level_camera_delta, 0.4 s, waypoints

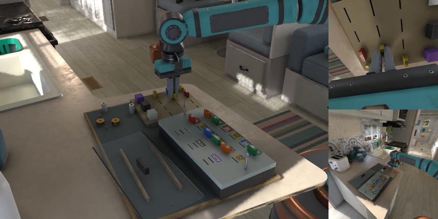R 16 560 1041, 0 100 0, -92 0 -40, 7. Camera 608, -1 51 86, 100 3 0

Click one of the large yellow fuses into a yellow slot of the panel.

R517431443500498500493
